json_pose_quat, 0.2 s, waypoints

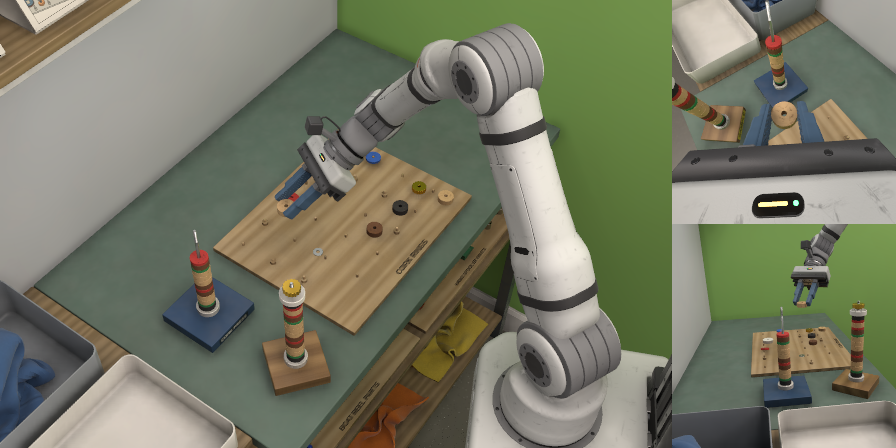R 528 -266 1022, 63 44 -64, 57 -82 1, 30. Base. Camera 242 740 2175, 13 -64 -76, -98 -20 0
{"arm": {"position": [0.528, -0.266, 1.022], "rotation": [0.124, -0.864, -0.273, -0.404], "gripper": 0.030}, "base": [0.000, 0.000, 0.000]}

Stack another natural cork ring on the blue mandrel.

{"arm": {"position": [0.567, -0.231, 1.047], "rotation": [0.124, -0.863, -0.273, -0.406], "gripper": 0.000}}
